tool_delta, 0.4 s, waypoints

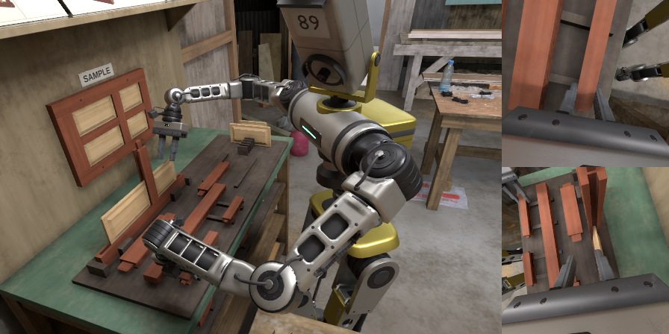R -317 522 967, -18 85 -49, -94 -1 34, 36. L -203 683 599, 11 94 32, 94 0 -33, 29. Base. Camera 1548, -3 51 86, 100 5 0

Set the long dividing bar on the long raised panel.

R526472494504502507514 L525487452512502509490 B500500500
